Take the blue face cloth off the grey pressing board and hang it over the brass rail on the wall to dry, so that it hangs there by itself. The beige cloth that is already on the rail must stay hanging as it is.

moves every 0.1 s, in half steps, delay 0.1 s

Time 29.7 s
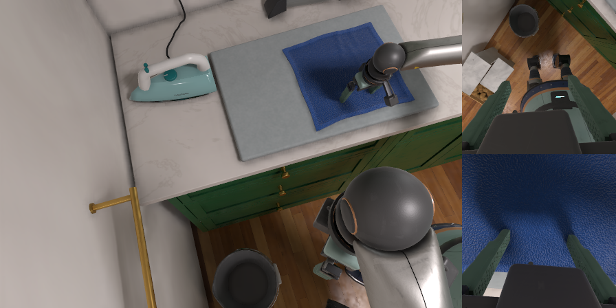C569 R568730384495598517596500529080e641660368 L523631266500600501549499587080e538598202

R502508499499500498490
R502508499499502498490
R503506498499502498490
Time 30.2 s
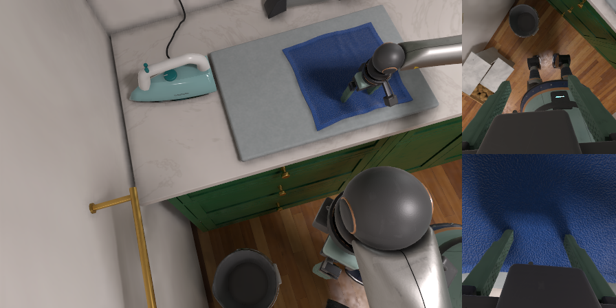C569 R568730384495598517596500529070e641660368 L523631266500600501549499587080e538598202

R502506496499500498490
R502506496499500498490
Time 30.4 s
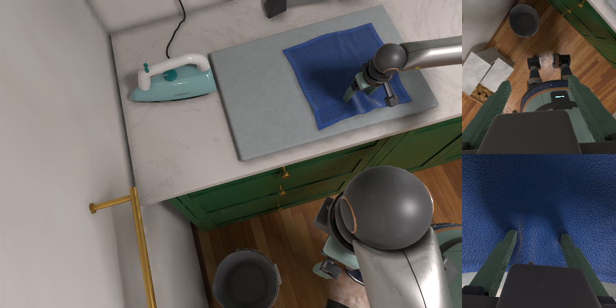C569 R568730384494598518596501529061e642660367 L523631266500600501549499587080e538598202

R502506496499500498490
R504506495497500499490
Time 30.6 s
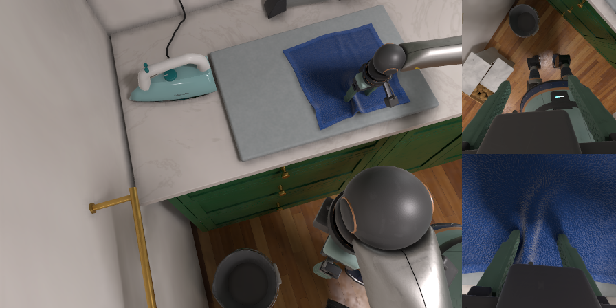C569 R568730384495598517596500529052e642660368 L523631266500600501549499587080e538598202

R504506495497500499490
R504506495499500498490
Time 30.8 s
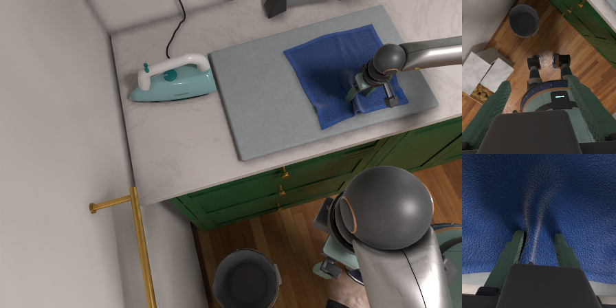C569 R568730384495598517596500529043e642660368 L523631266500600501549499587080e538598202

R502506496499500498490
R502506496499500498490
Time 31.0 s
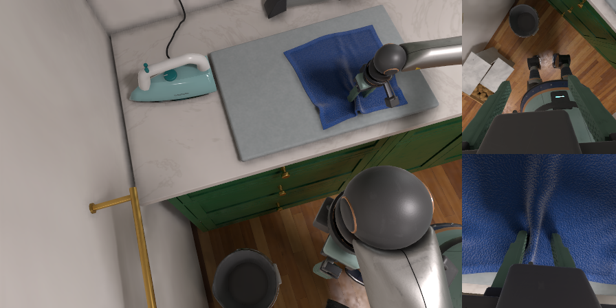C569 R568730383495598517596500529033e642660367 L523631266500600501549499587080e538598202

R503506498500500500490
R503506498500500500490
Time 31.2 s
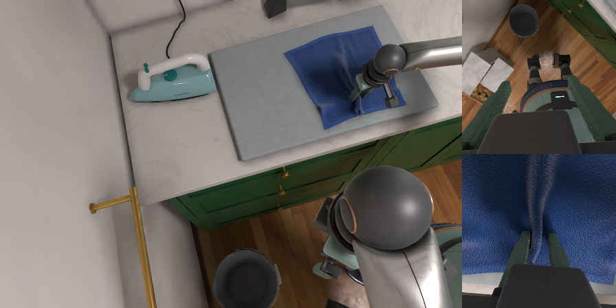C569 R568730383495598517596500529024e642660368 L523631266500600501549499587080e538598202

R503506501499500498491
R502506499499500498492
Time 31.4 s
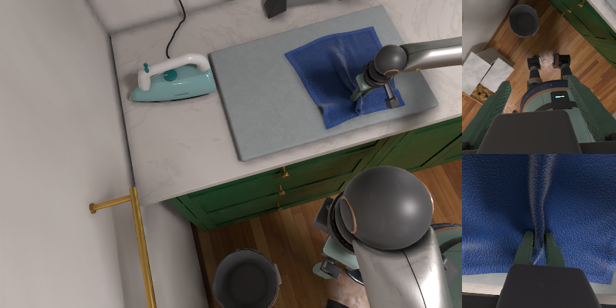C569 R568730383494598517596500529015e642660367 L523631266500600501549499587080e538598202

R502506499499500498495
hold
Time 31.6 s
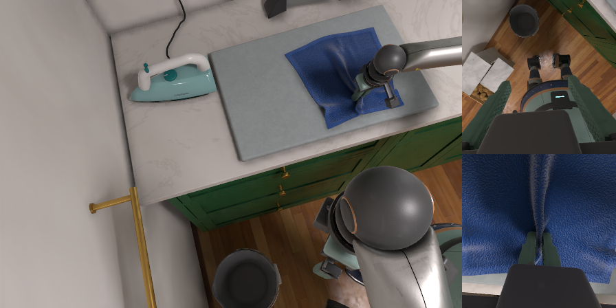C569 R568730383495598517596500529008e642660368 L523631266500600501549499587080e538598202

R502504499
R498492497 L499504506504504502500
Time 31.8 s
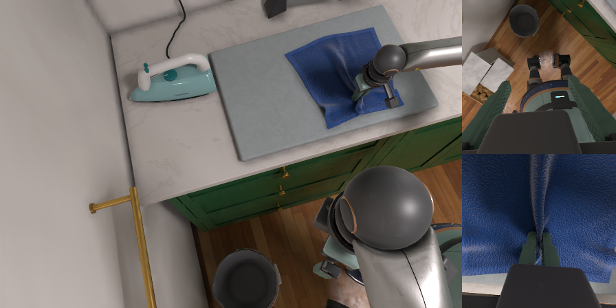C569 R568730383495598517596500529007e642660368 L523631266500600501549499587080e538598202

R493472493 L496510512509506506500e490502485
R487446487 L495514518515510512500e482506473
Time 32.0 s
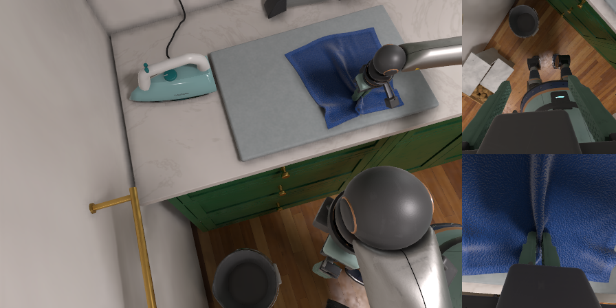C569 R568729383495598517596500529007e642660368 L522631266500600502550498587080e538598201

R482424483 L492518520520512516500e476508468
R477410479 L492522524522514519500e473512463
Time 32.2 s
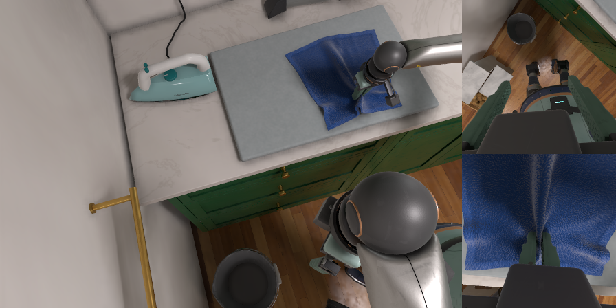C569 R568726382495598517596500529007e641659368 L522632268497600506552497586080e536598199

R473406477 L492524527525516519500e471514464
R466408470498500501500 L491524530525518519500e468518463
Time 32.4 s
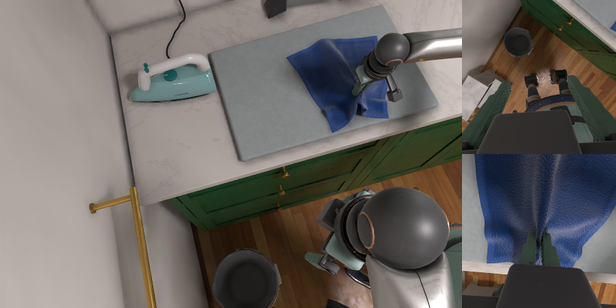C569 R565717380495598517596500529007e639656368 L521634270491599514556494582080e533600195

R460412462 L491522530525518519500e466522467
R455422453 L493522529527518518500e466524470
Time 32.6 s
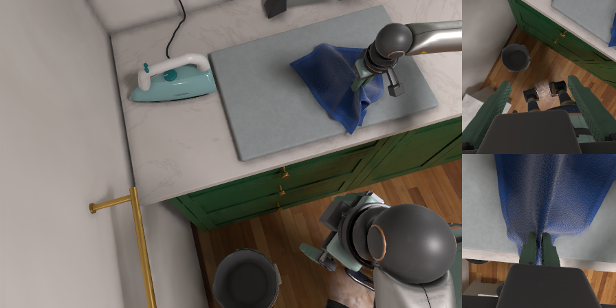C569 R561704376495598516596500529007e635651368 L520638274483595526564490577080e530602191

R447430446497502499500 L494522530527518518500e466526470
R444438441 L494520528525518519500e466528474
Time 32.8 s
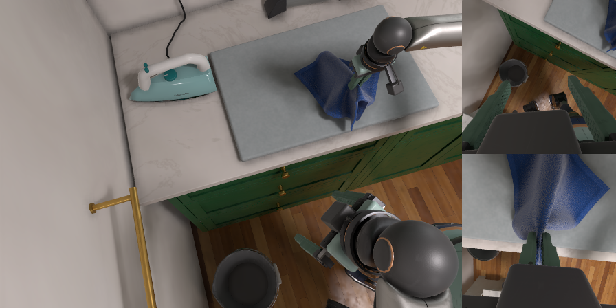C569 R556695371495599516596500529007e630646367 L519640277478591537569488571080e526604188

R440442439497500499500 L494520528525518519500
R440448434497500499500 L494520528525516519500
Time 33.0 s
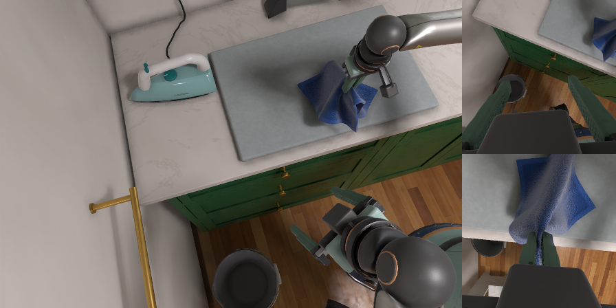C569 R550688364495599515596500528007e623641366 L518642281474585546575487565080e522607185

R438454431497502499500 L494520528525516519500
R437458431497502499500 L495520529527518518500
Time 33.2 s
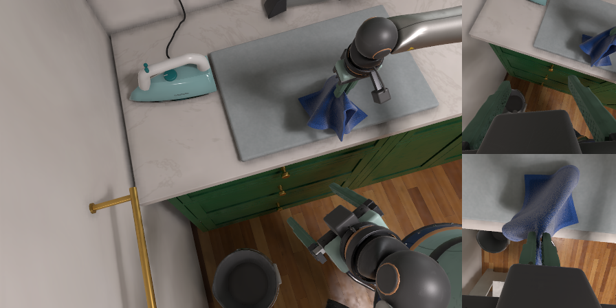C569 R545683359496599514596500528007e615636364 L518644283472580554579487560080e520609182

R436458432497500499500e429462461 L494520528527518518500
R435458430496500501500e429462454 L496520527525516519500
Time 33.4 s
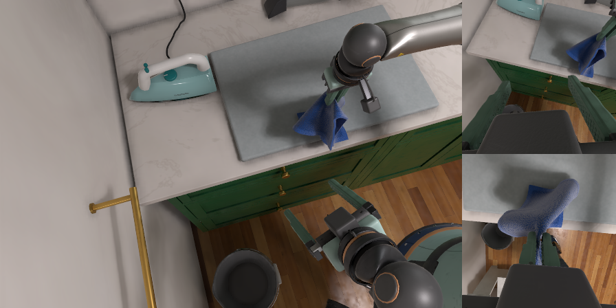C569 R539678351496599514596500528007e606632360 L517646286470572563583488554080e519611180

R436456429496502501500 L496520527525516519500
R436458429 L497518528526518521500
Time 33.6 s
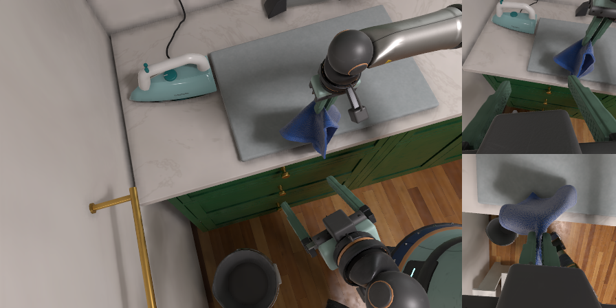C569 R530673342497599512596500528007e599628355 L516649290469561573588489546080e517613178

R436460432497500499500 L498518526525518519500
R441462436497500499500 L498516523524516518500
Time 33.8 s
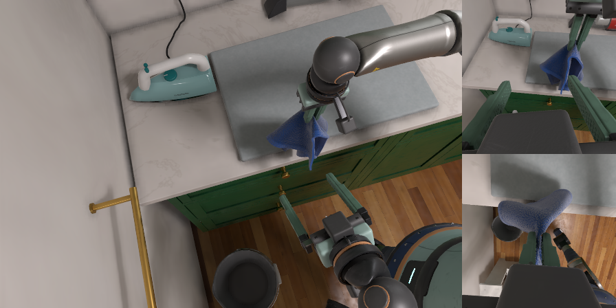C569 R523668334497599511596500527007e590625349 L516651293470551581592493539080e515615177

R448464443 L500516522521514517500
R461472456498500501500 L499510517516512513500e474528505
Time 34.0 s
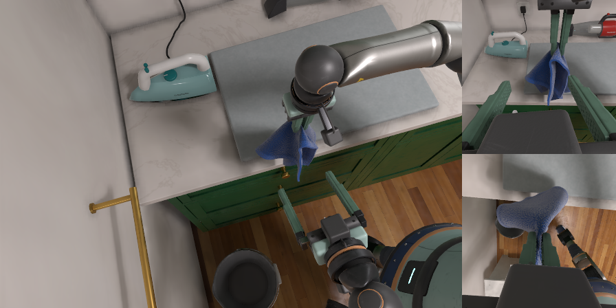C569 R516664327498600509596499527007e583624342 L516653296472541587594496533080e512618177

R473482470 L501506512511508509500e482522502
R487490487 L500502507506504506500e489514502
